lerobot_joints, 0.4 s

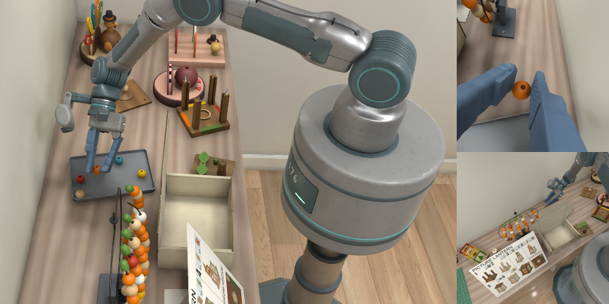R joints 41 77 70 56 63 38, 607 -254 150, 35 67 -65, 88 -48 -2, 23. Torso joints 426. Base. Camera 734 757 1218, -32 -64 -70, -93 35 10
{"j1.pos": 40.7, "j2.pos": 76.7, "j3.pos": 70.1, "j4.pos": 55.9, "j5.pos": 63.2, "j6.pos": 38.1, "grip.pos": 26, "t1.pos": 425.6, "forward.pos": 0.0, "left.pos": 0.0, "turn_left.pos": 0.0}

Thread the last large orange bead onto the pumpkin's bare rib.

{"j1.pos": 34.5, "j2.pos": 66.4, "j3.pos": 76.8, "j4.pos": 46.9, "j5.pos": 68.4, "j6.pos": 46.3, "grip.pos": 0, "t1.pos": 425.6, "forward.pos": 0.1, "left.pos": 0.1, "turn_left.pos": 0.0}
